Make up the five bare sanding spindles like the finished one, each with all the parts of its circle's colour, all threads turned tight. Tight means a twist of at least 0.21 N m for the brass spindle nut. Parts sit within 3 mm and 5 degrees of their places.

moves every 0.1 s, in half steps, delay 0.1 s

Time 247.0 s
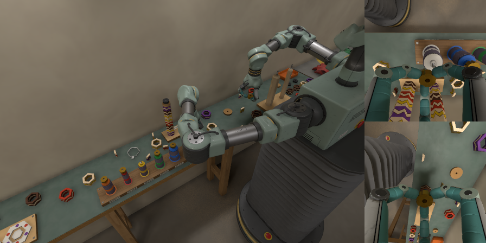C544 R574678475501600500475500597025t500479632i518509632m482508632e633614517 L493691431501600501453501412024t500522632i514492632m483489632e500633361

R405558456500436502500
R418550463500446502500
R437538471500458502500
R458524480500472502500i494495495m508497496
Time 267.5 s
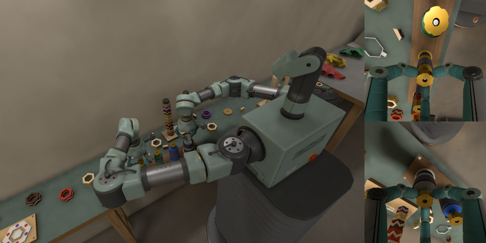C544 R489701429500600500431500427031t500476631i520512632m480512632e551647462 L433701395500600500597500476031t500524631i520488632m480488632e439632325

R502498498500346500500i503502501m498501501 L504498498500346500500i503498500
R504498498500346500500t500500501 L504498500500346500500i501500501
R502496500500348500500 L504498500500346500500
R504496500500348500500 L502496500500346500500
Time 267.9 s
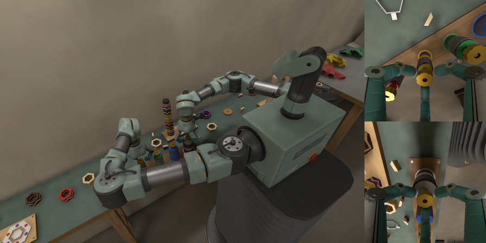C544 R489701428500600500514500401038t500473632i523514633m477514633e551641463 L433701395500600500580500561039t500527632i523486632m477486632e439633325

R504496500500348500500 L502496500500348500500
R504496500498346502500e494472497 L502496500498348500500e497502506
R504496498498346500500 L504496498498348500500
R502498500498346500500 L504496500498346502500
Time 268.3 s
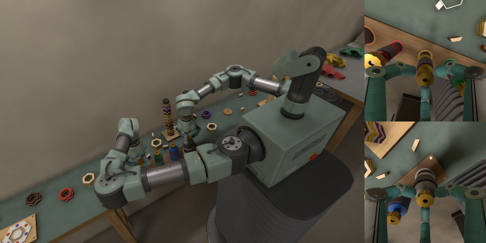C544 R489701428500600500586500449038t500473633i524514633m477514633e550634463 L433701395500600500503500600038t500527632i523487632m476486632e439634325

R502496500500348502500 L504496500500346502500
R502498500500348502500 L502498500500346502500
R504498500500348502500 L502496500500346500500
R504498500500346500500e493484491 L504496498500346500500
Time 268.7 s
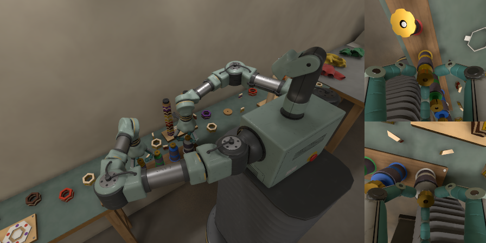C544 R489701428500600500594500535038t500473633i524514633m477514633e550629463 L433701395500600500423500564038t500527632i523487632m476486632e439634325

R504496500500346500500 L504496500500348500500
R502496500498346500500 L504496500500348500500e498500502
R504496500498346500500 L502498500500348500500
R502498498498348500500 L502496500500346500500
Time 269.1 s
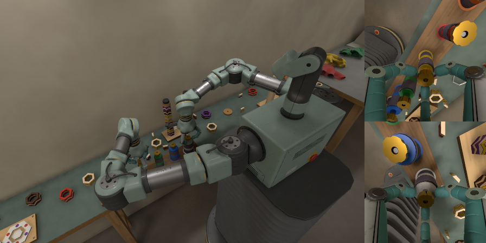C544 R489701429501600500531500595038t500473633i524514633m477514633e549625462 L433701395501600500402501481038t500527632i523487632m476486632e439635325

R504498498500348502500 L502498498500346500500
R502496498500348502500 L504496498500346500500
R504496500500346502500 L504496498500346500500
R504496500500346500500 L504496500500346500500
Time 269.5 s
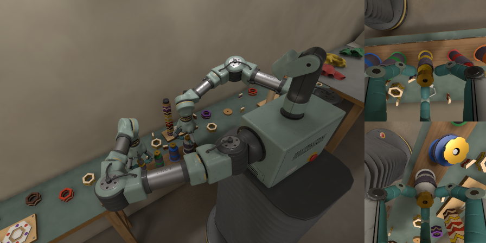C544 R489701428500600500446500584038t500473633i524514633m477514633e549622460 L433701395501600501454501411038t500527632i523487632m476486632e439636324

R504498500500354500500t500505500i496498500m504498500 L502498500498356500500t500495500i496502500m503502500
R504498500500396500500i496497500m504497500 L502498500498398500500
Rt500505500i496497500m504497500 L502496500500446500500t500495500i496502500m504502500
Rt500503500i496497500m505497500 Li496502500m504502500
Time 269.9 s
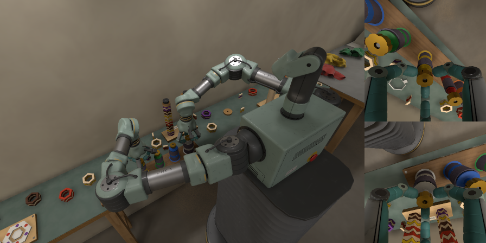C544 R489701428500600501403500523030t500478633i520512633m480512633e548619459 L433701395500600500527500404031t500523632i520488633m479488632e439637325

Rt500499500i496497500m501500500 L504496500t500498500i496502500
Rt500497500i495498500 Lt500497500i498501500m504502500
R502498498500510500500t500503498i495497497m506496496 L504498500500508500500t500498499i495503497m504503498
R502498500500552500500t500511494i486492490m516491490e498514500 L502498500500550500500t500490493i484509488m515509489
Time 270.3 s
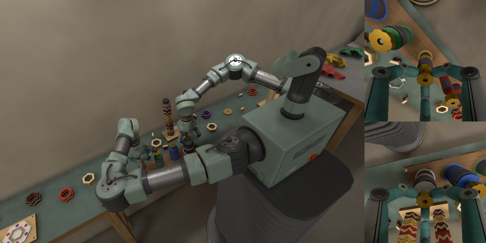C544 R489701428500600501402500520028t500477633i517510633m481511633e548619459 L433701395500600501531501405026t500521633i518489633m482489633e439637324

R504498500500598500500t500517489i480489482m523487482 L504498500500598500500t500486490i479512483m520511484e497490506
R504496500500634500500t500515491i481490485m521488484 L504496498500634500500i481512485
R504496498500648500500 L502494498500648502500t500488492i482511486m518510487
R504496498500652500500t500515490i479489483m522487482 L502494498500652500500t500487492i481512485m520510486
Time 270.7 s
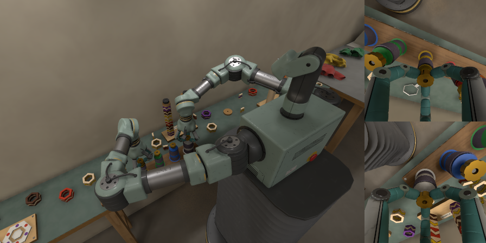C544 R489701429501600500427500568023t500480631i516508631m483510632e549621460 L433701395501600500476500403023t500519631i516490631m483491631e439636325

R504494498500654500500t500517488i476488480m524485479 L502494500500654500500t500485490i479513482m522512483
R504494498500654500500t500519487i474487477m526484476e500522504 L502494500500654500500t500483488i476514479m524513480
R504494498500654500500 L504494500502654500500t500482488i475515478m525513479
R504494498502652500500 L504494500502654500500
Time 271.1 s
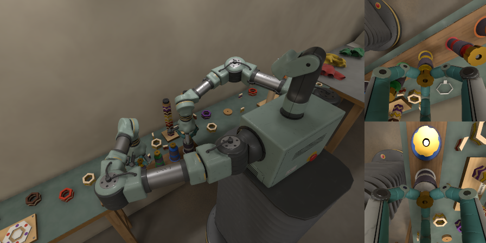C544 R489702429501600500508500600022t500481631i516509631m484511632e549623461 L433702395501600499409500458022t500519631i516490631m483491631e439635325

R504494498502652500500e502524504 L504494500502654500500
R504494498502652500500 L504494500500654500500e497490506
R504494498500654500500 L504494500500652500500
R504494498500654500500 L504494500500652500500
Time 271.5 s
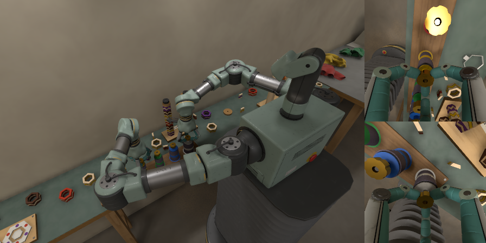C544 R489702429501600500582500557022t500481631i516509631m484511632e550627462 L433702395500600500410500544022t500519631i516491631m483491631e439635325

R504494498500654500500e498532502 L504494500500654500500
R504494496502652500500 L504494500500654500500
R502494496502652500500 L504494500500654500500
R502494496502652500500 L504494500500654500500
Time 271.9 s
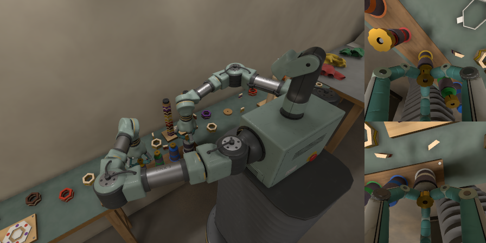C544 R489702429500600499596500471022t500481631i516509631m484511632e550632464 L433702395500600499478501598022t500519631i516491631m483490631e439634325

R502494498500654500500e500536498 L504492500502654500500
R502494498500654500500 L504492498500652500500
R502494498500654500500 L504494498500652500500
R502494498502652500500 L504494498500652500500e496490504
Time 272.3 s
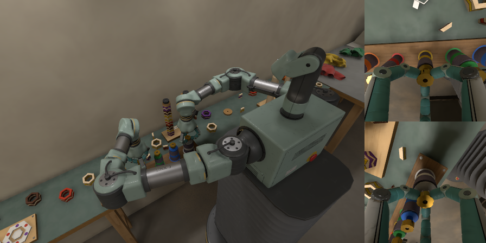C544 R489702429500600499537500407022t500481631i517509631m484511632e551637464 L433702395499600500562500578022t500519631i516491631m483490631e439633325

R502494498502652500500e499542490 L504494500500654500500
R502494498500654500500 L504492498500654500500
R502494498500654500500i473488478m525483476 L504494498500654500500
R502494498500654500500 L504492498500654500500
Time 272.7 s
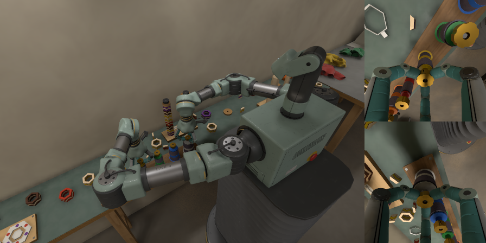C544 R489702429499600500451500413022t500481631i516508631m484511632e551644463 L433702395500600500600500500022t500519631i516491631m483490631e439632325

R502494498502644500500 L504492498500644500500
R502494500500604500500 L504492498500604500500
R502494500500556500500
hold
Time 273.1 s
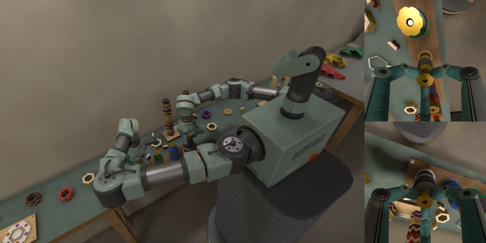C544 R489702428500600500405500470022t500481631i516509631m483510632e551650462 L433702395500600500573500432022t500519631i516490631m483490631e439632325

hold
hold
Rt500514490i479490484m521487483 L504494500t500486491i480512484m519511485
R502494500500492500500t500505497i492496496m508495496 L504494500500492502500t500495497i492505496m508504496
R502494500500454500500t500499500i500500501m500500501 L504494498500450502500t500501500i500500501m500500501
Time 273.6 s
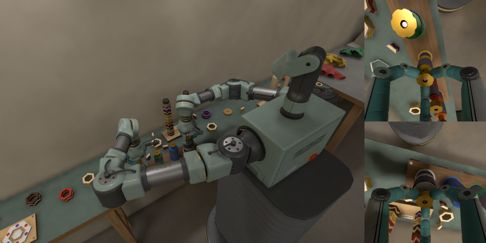C544 R489702428500600500403500475022t500480631i516509632m483510632e551651461 L433702395500600500570500429023t500519631i516490632m483490631e439632325

R504496500500412500500t500498500i501501500m499501500 L504496498500404500500t500502500i501499500m499499500
R504498500500378502500t500498499i502501499m499502499 L504498498500368500500t500503499i502499499m498499499
R504498500500366502500t500497499i503501499m498502499 L502498500500354500500t500504500i502498499m497499499e496500504
R504498500500362500500t500494500i506503499m495503499 L502498500500350500500t500505500i504497499m495499499
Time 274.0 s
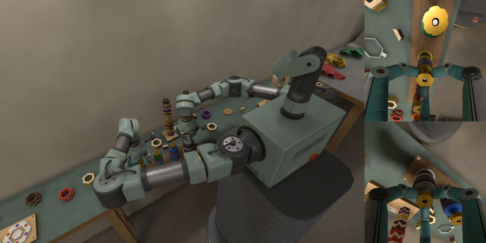C544 R489701428500600501427500431029t500477632i518511632m481511633e551647462 L433701395500600500597500475029t500522631i520489633m481488632e439632325

R502496500500362500500t500496501e496468502 L502496500500348500500t500504501i504497500m496499501
R504498498500362500500t500498501i503502500m497502500 L504496498500348500500e496504504
R502498498498364500500i501501501 L504496498498350500500t500501501
R504496500500364500500 L504494500500350500500
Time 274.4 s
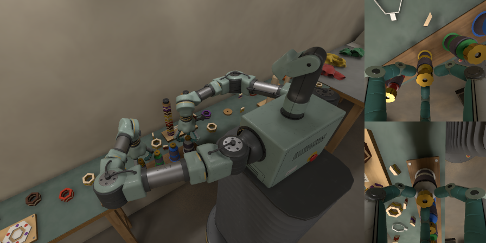C544 R489702428500600500499500400038t500473632i523513632m477514632e551641463 L433702395500600500581500559038t500527632i523486632m477487632e439633325

R502496500500362500500 L502496500500350500500
R504496500500362500500 L502498500500348502500
R504498498498362500500 L502498500498348502500
R504496500498362502500 L504498500498350500500
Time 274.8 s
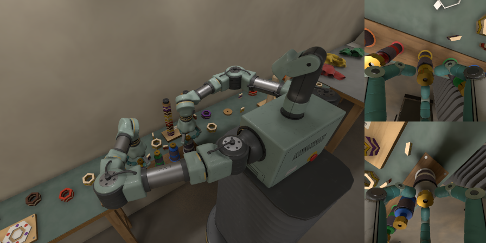C544 R489701429500600500572500430039t500473632i523514633m477514632e550635463 L433701395500600500506500600038t500527633i524486632m477487632e439633325

R504498500498362502500e496480496 L504496500500350500500
R504496500500362502500 L502496500500350500500e498502502
R504498500500364500500 L502496498500348502500
R502496500500364500500 L502496500500348502500
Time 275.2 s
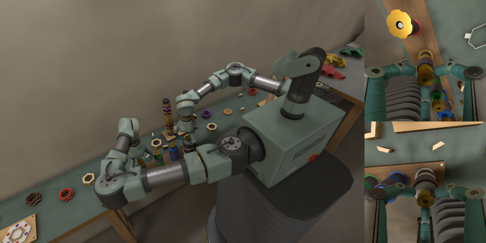C544 R489702429500600499600500503039t500473632i523514633m477514632e550631463 L433702395501600499427501568038t500527633i524486632m477487632e439635325

R502498500500370500500t500505500i496498500m503498500 L504496500500358502500t500495500i497502500m504502500
R502496500500408502500i496497500m504498500 L504498500500400500500t500494500i496502500
R504496498500450502500t500505500i496497500m504498500 L504496500500446500500i496502500m504502500
R504496500500484500500t500503500i496497500m504498500 Lt500497500i496502500m504502500
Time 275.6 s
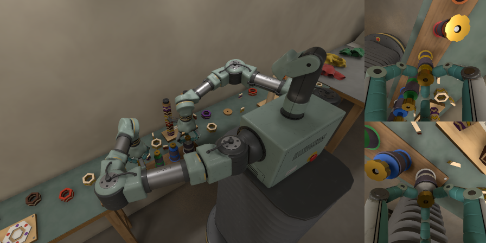C544 R489701428500600500576500565031t500477632i520512633m479512632e549627462 L433701395500600500400500501031t500522633i521488632m480488633e439635325

R504498500t500503500i495497499m504497500 L504496500500496500500t500502500i496502500m504502500
Rt500503500i500500499 Li496502500m504503500
R504498498500510500500t500502498i494497496m505497497 L504498498500510500500t500497498i496503498m505503497
R504498498500550500500t500510492i483491487m516491488e498520500 L502498498500550500500t500487493i485509489m516509488
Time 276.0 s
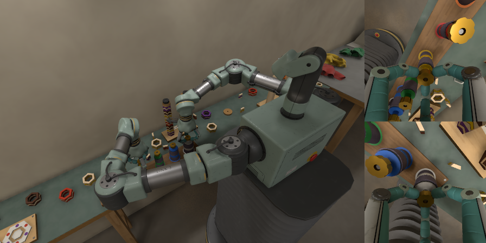C544 R489701429501600500574500568027t500479633i519511633m481511633e549626462 L433701395500600500400500497027t500523633i518490633m482490633e439635325

R502498500500598500500t500514490i478488483m520489484 L502498498500594500500t500480487i477513479m524513478
R502496500500634500500t500513492i479489485m518489486 L502496500500628500500t500480486i475514477m526514475
R502494498500648500500t500513492i479489485m519489486 L502494500500642500500t500481487m526514476
R504494498502650500500t500515490i478487482m521488482 L504494500500646500500t500482488i477515479m526514478
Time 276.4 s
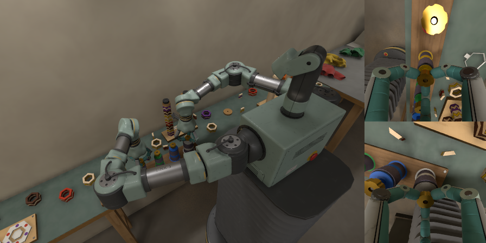C544 R489702429501600499598500519023t500481631i517510631m483510631e550629463 L433702395500600499412501548022t500519631i516490631m483491631e439634325

R504494498502650500500t500517488i476486479m524487479 L504494500500646500500
R504494498502652500500t500518487i475485477m525486478 L504494500502646500500
R504494498500652500500i474486478m524486479 L504494500502648500500
R504494498500652500500e498538496 L504494500500648500500
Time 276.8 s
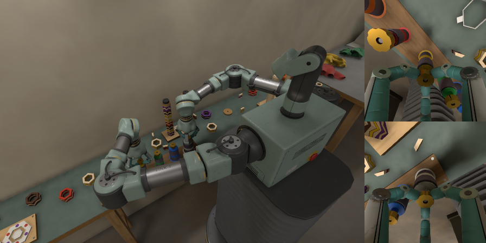C544 R489702429500600500577500436023t500481631i517509631m484510631e550634463 L433702395500600500478500598022t500519631i516490631m483491631e439634325

R504494498500652500500 L504494500500648500500e497494506
R504494498500652500500 L504494500500646500500
R504494498500646500500 L504492500500646500500
R504494498500618500500 L504494500500646500500
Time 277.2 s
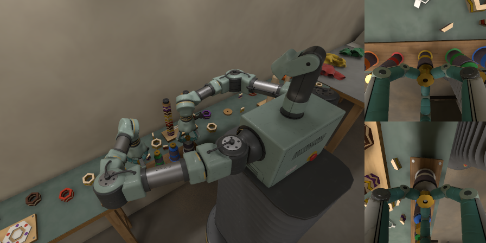C544 R489702429500600500499500400023t500481631i517509631m484509631e551640464 L433702395500600500560500580022t500519631i516490631m483491631e439633325

R504494498500584500500 L504494500500642500500
R504494498500560500500 L504494500500616500500
R504494498500550500500 L504494500500584500500t500482487m526513477
R504494498500548500500 L504494500500560500500
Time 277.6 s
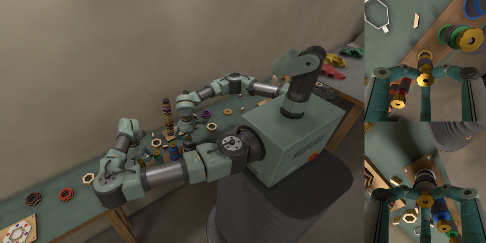C544 R489702429500600500451500413023t500481631i518509631m484510631e551644463 L433702395500600500599500516022t500519631i515489631m483492631e439632325

R504494498502548500500 L504494498500550502500
R504494498502548500500e495518490 L504492498500548502500
R502494498500546500500e495512492 L504492498500546502500i478516480m528511477e498494504
R502494498500546500500 L504494498500546500500e498494504
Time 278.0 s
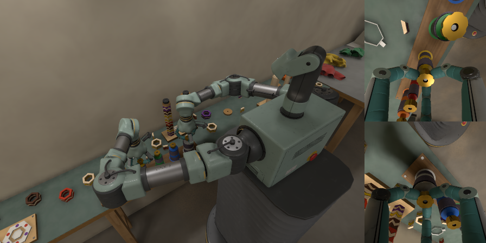C544 R489702429500600501429500430023t500481631i518506631m485513631e551646463 L433702395500600500599500486022t500519631i515488631m482493631e439632325

R502494498500546500500i472492479m521481479 L504494498500546500500
R502494498500548500500 L504494500502548500500
R502494498500548502500t500517488i471495479m520480479 L504494498502548500500i479519479m528510477
R502494498500546502500 L504494498500548500500
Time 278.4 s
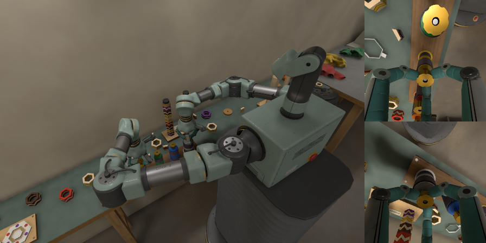C544 R489702429500600500412500452023t500481631i519503631m487514630e551648462 L433702395500600500592500460022t500519631i514487631m482493631e439632325

R504494498500544500500t500518487i470495478m519479479e497516492 L504494498500548500500
R502494498500532500500 L504494500500548500500i480520479m529508477
Ri470496478m518478479 L504492498500546500500
L504492498500532500500
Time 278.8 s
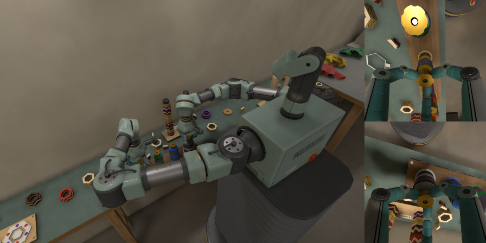C544 R489702429500600500404500473022t500481631i519504631m486514630e551650462 L433702395500600500578500437022t500519631i514487631m482493631e439632325

hold
Ri471496478m518477479 Li481522479m529506478
hold
L506494501500502502500
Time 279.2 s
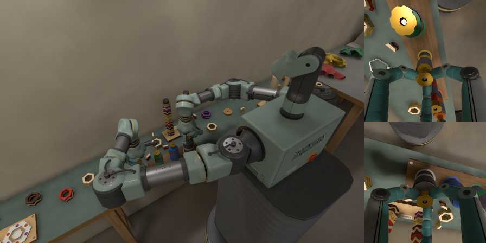C544 R489702429500600500404500474022t500480631i517507631m485512631e551651462 L432702394500600500571500429022t500519631i515486631m484495631e439631325

Li480524478m528504478
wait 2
Rt500510494i485494491m512489491 Lt500491494i487513490m516503490
Rt500501500i499499500m501500500 Lt500499500i499500500m501500500
Rt500499500i501500500m499500500 Lt500501500i501500500m499499500
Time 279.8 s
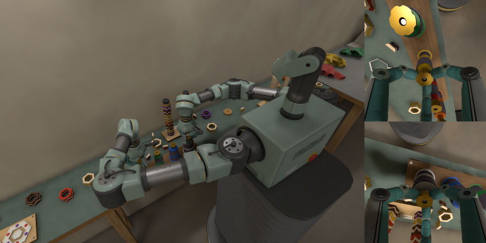C544 R489702428500600500404500474022t500480631i516508631m485511631e551650462 L432702394500600500570500429022t500519631i515486631m484495631e439631325

Rt500498499i501502499m498501499 L506494501t500503500i502500500m499499500
Rt500497499i502502499m497500499 L504496502500500500500t500504499i503500500m499498499
Rt500495500i504504500m495501500 Lt500506500i506500500m496495499
Ri505505501m494501501 Lt500504501i507501500m495493499
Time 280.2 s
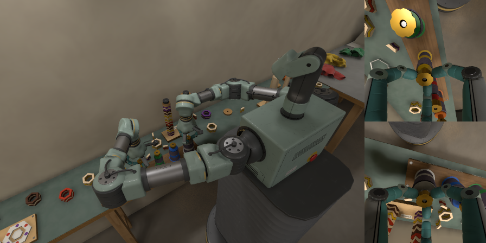C544 R489701428500600500403500474029t500476632i519509631m482513631e551650461 L433701395500600500570500429029t500522631i517484632m480494632e439631325

Rt500498501i503504501m496501501 Li504502500m496493500
Rm498500501 Lt500501501i502502501m499496501
Lm500499501
R504488500 L504488498
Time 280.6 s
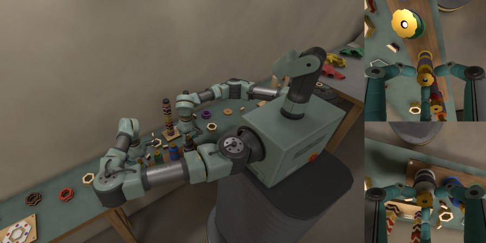C544 R489701428500600500403500474038t500473632i523513632m477514632e551650461 L433701395500600500570500429038t500527632i523486632m476486632e439631325

R504474500 L504476500
R508450497t500494502i507504504m493504504 L504454498t500506502i507496504m493496504
R515428494t500490506i510505507m490505507 L507434493t500510507i510495507m491495507
R523410491t500491506 L510414485500498500500
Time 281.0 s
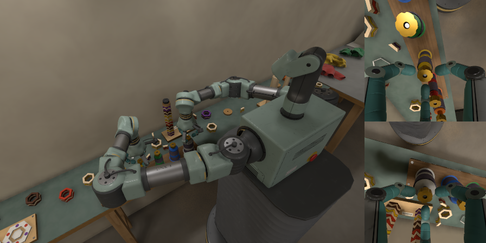C544 R490697428500600500403500474045t500470634i526515635m474516635e551648462 L433697395500600500570500429045t500530634i526484635m473485635e439631325

R531404489 L516398476500496500500t500505504
R533410486 L519392472500494500500t500502501
R531424489 L519398472500494500500
R523446491 L518412476500494500500e507478489
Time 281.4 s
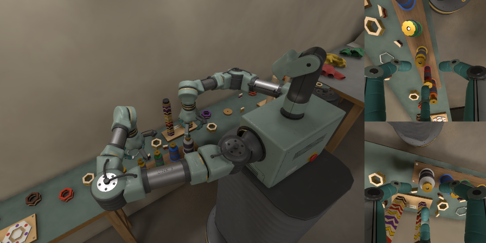C544 R494682426500600500403500474059t500463639i533518639m467519639e552638464 L435681391500600501572501430059t500537639i533481640m467481639e440628321

L514430480e507470489
R506488497t500499500 L511450487e504474496
L507472491e504480496
Le500490502
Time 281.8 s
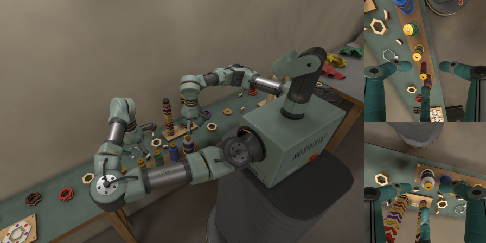C544 R496677426500600500403500474059t500462639i533518639m467519639e552634465 L437670388500600501573501432059t500538639i533481640m467481639e441624318

hold
hold
hold
hold
